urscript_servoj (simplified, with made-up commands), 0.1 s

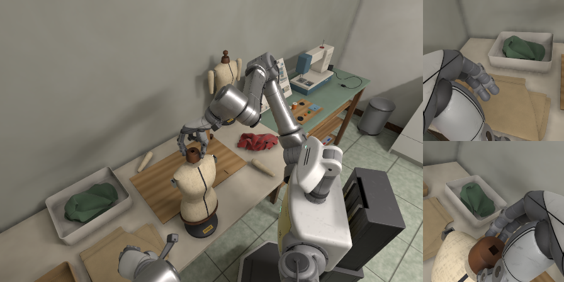R joints 139 60 -79 120 108 -84 104, 470 -12 479, 2 21 -98, 99 -15 -1, 43, tips 14 23 135, 26 81 136, 7 82 137, -11 43 71. L joints 74 99 -46 107 -70 66 -138, 522 300 357, 0 -42 -91, -100 -1 0, 61, tips 12 -13 134, 25 -89 135, 7 -89 136, -11 -44 71. Torso joints 604. Base. Camera 260 516 1063, 19 -70 -69, -97 -24 -3
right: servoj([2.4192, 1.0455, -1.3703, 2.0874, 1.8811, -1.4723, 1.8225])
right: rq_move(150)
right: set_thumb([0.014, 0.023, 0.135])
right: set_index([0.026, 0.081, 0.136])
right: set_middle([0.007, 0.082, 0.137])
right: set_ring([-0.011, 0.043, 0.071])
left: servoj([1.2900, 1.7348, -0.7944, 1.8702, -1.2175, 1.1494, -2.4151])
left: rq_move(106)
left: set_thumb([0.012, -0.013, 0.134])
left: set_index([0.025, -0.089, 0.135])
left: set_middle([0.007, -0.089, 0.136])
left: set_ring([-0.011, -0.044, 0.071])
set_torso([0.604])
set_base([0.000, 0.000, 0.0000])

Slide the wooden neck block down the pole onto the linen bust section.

right: servoj([2.4049, 1.0494, -1.3747, 2.1216, 1.8638, -1.4569, 1.8475])
right: rq_move(187)
right: set_thumb([0.016, 0.034, 0.134])
right: set_index([0.025, 0.076, 0.136])
right: set_middle([0.007, 0.076, 0.135])
left: set_thumb([0.013, -0.012, 0.133])
left: set_middle([0.006, -0.090, 0.135])
left: set_ring([-0.011, -0.044, 0.072])
set_base([0.000, 0.000, 0.0002])
